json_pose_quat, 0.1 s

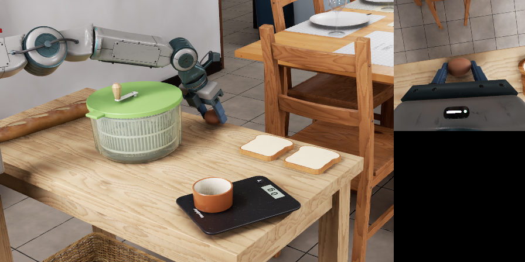R 337 776 26, 7 44 -89, 100 -7 4, 55. Camera 1407 -513 689, -61 69 -39, 76 64 -6
{"arm": {"position": [0.337, 0.776, 0.026], "rotation": [0.142, -0.708, -0.668, -0.181], "gripper": 0.055}}

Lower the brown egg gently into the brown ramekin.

{"arm": {"position": [0.345, 0.772, 0.061], "rotation": [0.145, -0.704, -0.670, -0.184], "gripper": 0.052}}
